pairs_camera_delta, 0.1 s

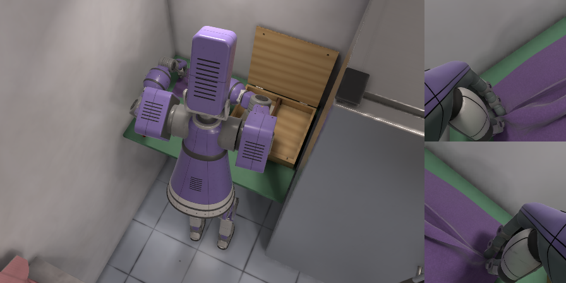R 25 -273 2026, 1 49 87, 35 -82 46, 0, tips 15 41 123, 24 52 125, 6 53 124, -10 43 56. L -161 -355 2075, 1 50 87, -41 79 -45, 0, tips 16 -41 122, 23 -55 124, 6 -54 123, -10 -43 56. Base. Camera 1687, -2 -48 -88

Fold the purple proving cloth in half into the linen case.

R: position x=+0 y=+0 z=+0 rotation rx=-0.1 ry=+0.0 rz=+0.0 thumb thumb_x=+1 thumb_y=+7 thumb_z=-2 index index_x=-2 index_y=-7 index_z=-2 middle middle_x=+0 middle_y=-3 middle_z=-1 ring ring_x=+0 ring_y=+0 ring_z=+0 | L: position x=+0 y=+0 z=+1 thumb thumb_x=+0 thumb_y=-5 thumb_z=-2 index index_x=+0 index_y=+3 index_z=-1 middle middle_x=+0 middle_y=+2 middle_z=-1 ring ring_x=+0 ring_y=+0 ring_z=+0 | base forward=+0 left=+0 turn_left=+0.0
